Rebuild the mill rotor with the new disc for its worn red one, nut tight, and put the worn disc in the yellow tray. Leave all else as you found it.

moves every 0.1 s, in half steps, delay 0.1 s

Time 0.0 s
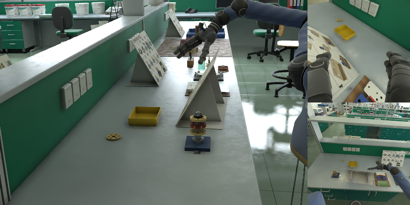C517 R543595723435566462446495584152t500408677i515590678m485590678e707561776

R501498498
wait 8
Rt500501500i500499500m500499500
R501492498t500509500i500491500m500491500
R501490498t500512500i500488500m500488500
R501492496t500511500i500489500m500489500
Rt500509499i500490499m500490499
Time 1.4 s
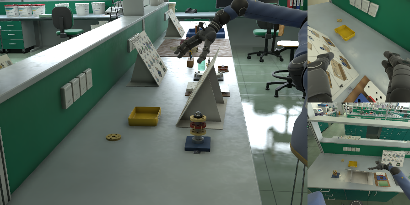C517 R543594723435566462446495584139t500418677i515580679m485580679e707561776

Rt500507500i500489500m500489500
Rt500506500i500489500m500489500
Rt500506500i500489500m500489500
Rt500507500i500489500m500489500
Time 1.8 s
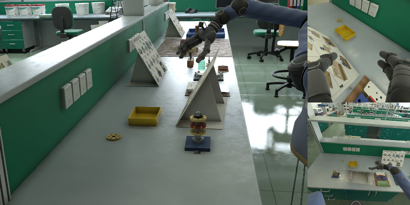C517 R543594723435566462446495584120t500426677i515569678m485569678e707561776

R501496498t500507500i500489500m500489500
R501494496t500508500i500489500m500489500
Rt500508500i500489500m500489500
Rt500509499i500488497m500488497
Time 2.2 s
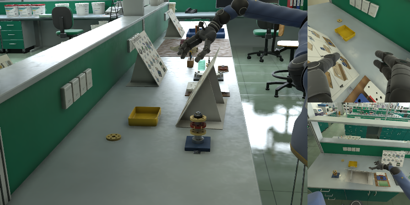C517 R543594723435566462446495584097t500435677i515555678m485555678e707560776

Rt500509500i500488492m500488492
Rt500509500i500488487m500488487
Rt500509500i500488485m500488485
Rt500511494i500489489m500489489
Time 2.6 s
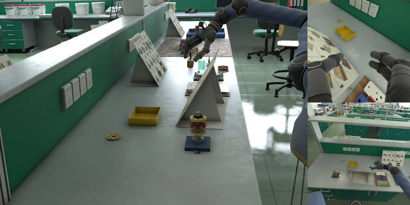C517 R543594723435566462446495584070t500446677i515539669m485539669e707560776

Rt500512490i500490494m500490494
Rt500512485i500491498m500491498
R501496498t500512486i500494499m500494499
R501490498t500510491i500495500m500495500e502494501
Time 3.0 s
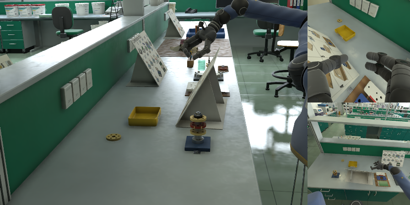C517 R543594723435566462446495584046t500459667i515528660m485528660e707560776

R501478498t500508496i500495500m500495500e502484501
R501468496t500506499e502472499
R501460496t500505500i500497500m500497500e502466499
R501450498t500507500e502462501
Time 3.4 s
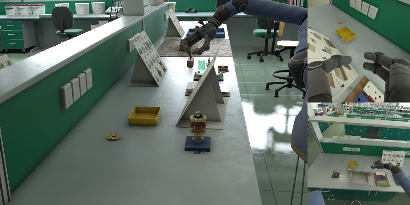C517 R543589722435566462446495584028t500471658i515522660m485522660e707557776

R501448498e502458501
R501452498e502458501
R501456498t500500499i500498499m500498499e502460499
R501460498t500503498i500495498m500495498e502464499
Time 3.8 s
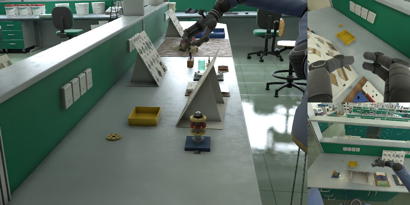C517 R543578723435566462446495584021t500477658i515521660m485521660e706547776

R501462498t500506497i500493497m500493497e502468501
R501460498t500500501i500500501m500500501e502466501
R501462496t500499502i500504502m500504502e504464501
R501454496i500505502m500505502e502460501
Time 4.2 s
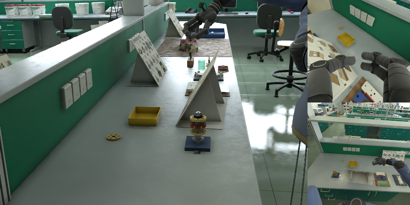C517 R543570723435566462446495584014t500480657i515517659m485517659e706539776

R501454498e502460499
R501458498e502464499
R501464496e504468501
R501458496e502464501
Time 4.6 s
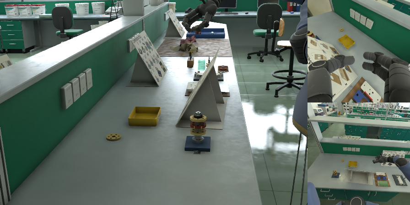C517 R543562723435566462446495584020t500478659i515521660m485521660e706531775

R501458498e502462501
R501458498e504460499
R501458498e504462499
R503460497e502464501
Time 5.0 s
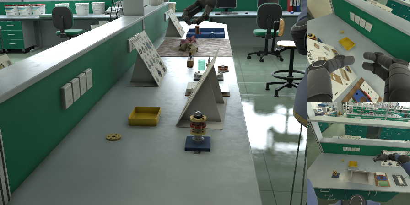C517 R543553723435566462446495584020t500478659i515521660m485521660e706522776

R501458496e502462501
R501454498e502460501
R501454498e502460499
R501460496e502464499
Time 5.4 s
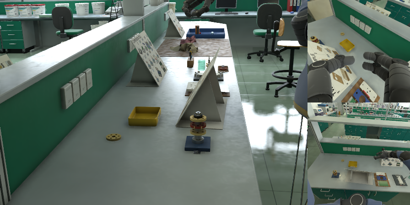C517 R543545723435566462446495584020t500478659i515521660m485521660e706513776

R501468496e504468501
R501478498e504476501
hold
hold
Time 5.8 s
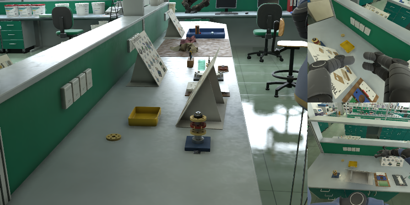C517 R543539723435566462446495584020t500478659i515521660m485521660e707506776

hold
hold
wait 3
R499498496498502499500
R498500493496502499500
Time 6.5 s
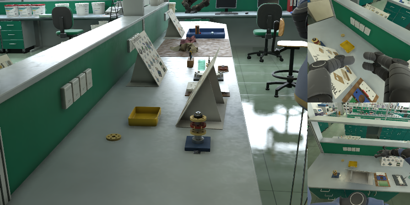C517 R543539723435566462446495584020t500478659i515521660m485521660e707506776

R498502493495502496500
R496502493493504496500
R495502490491504495500e493514508
R495504488489506495500e488522511
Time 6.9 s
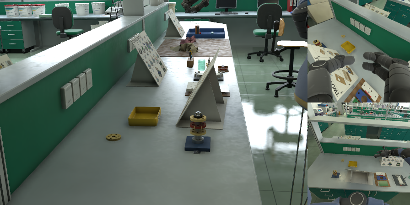C517 R542540722435565461448500586020t500478659i515521660m485521660e705506776

R493506488487506494500e486522511
R492508485486506492500e486520511
R492508483486508492500e485522510
R491508483484508491500e482524511
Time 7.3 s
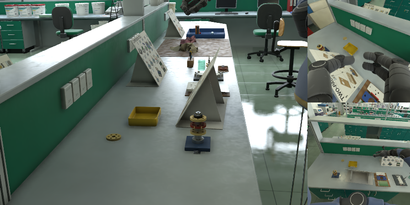C517 R541542719436565458452510587020t500478659i515521660m485521660e702511779

R489508480482508490500e480522511
R488510478481510488500e478524512
R488510476481510486500e473526513
R487510475479510485500e471528512
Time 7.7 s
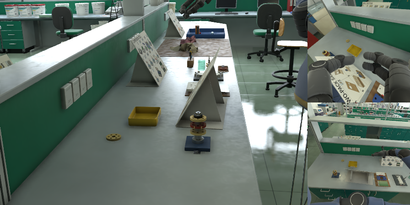C517 R538544716438563453460526588020t500478659i515521660m485521660e697516781

R486510471477510485500e469528512
R486510469478510483500e467530513
R487512467477512481500e464526510
R486512464477512481500e464528510
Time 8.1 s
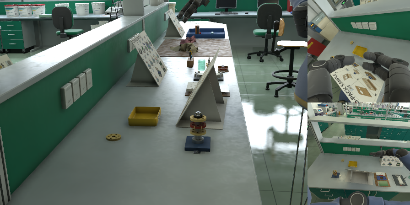C517 R535547710442562448471544585020t500478659i515521660m485521660e689522784

R484510462475512480500e462530509
R483512459475512478500e459530511
R484510456476512476500e455528510
R483510453474512474500e453526509
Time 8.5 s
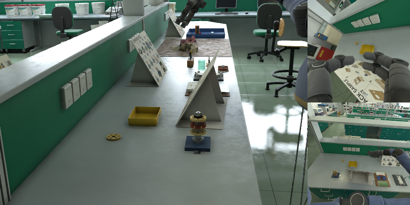C517 R531550702446560441487563577020t500478659i515521660m485521660e679528787

R483508451475512472500e448522505
R484508449477512472500e446526505
R485506445478512470500e444524504
R485504444476512468500e443520502
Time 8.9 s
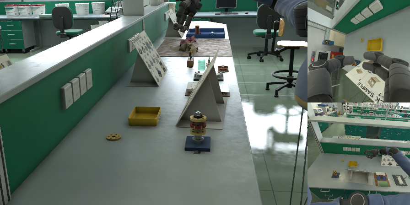C517 R527553692452559435508577564020t500478659i515521660m485521660e667534789

R486506442479512467500e441516501
R487504440479512467500e440516497
R488504436479512465500e438516496
R490500435482514463500e437510494
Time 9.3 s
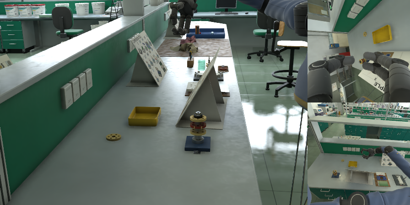C517 R523555680461558429533581548020t500478659i515521660m485521660e652538789

R490500435484514462500e434508491
R491498433484512462500
R493500431487512461500
R496498430489514461500e436500485
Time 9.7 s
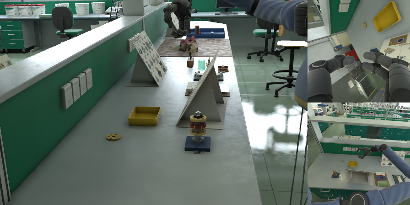C517 R521556666470558424559573533020t500478659i515521660m485521660e636540787

R496496428489514459500e436492483
R498496429492514458500e432488478
R499496427494516457500e428488476
R501496425496516457500e430488477
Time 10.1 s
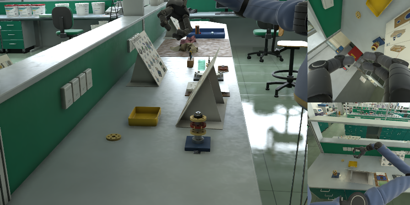C517 R519556651480560422582554520020t500478659i515521660m485521660e620539783

R507496429498516458500e435484474
R508494431500516458500e437478473
R508492431502518459500e436476469
R508494431506518460500e435470466
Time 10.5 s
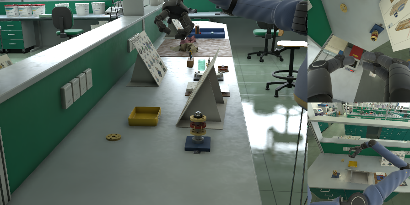C517 R519556636490563423597525507020t500478659i515521660m485521660e604535777

R510496432508518461500e437466465
R513494435508520461500e442468462
R514494438509522461500e445466461
R516496440513522464500e447460459
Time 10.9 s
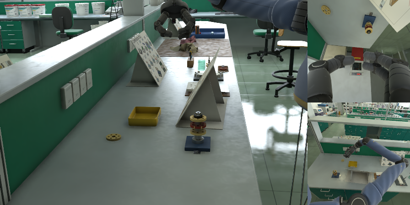C517 R521555621499568426600495493020t500478659i515521660m485521660e589528768

R516496440515522465500e447456455
R517496444514524467500e454458457
R516496446516526467500e457456456
R517498451517526470500e461452455
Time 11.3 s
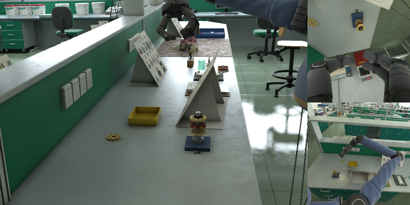C517 R524555609506574433592470475020t500478659i515521660m485521660e577518758

R519498451519528470500e462450451
R518498455519528472500e466452452
R517498457520528475500e469450451
R516498461519530477500e473450450
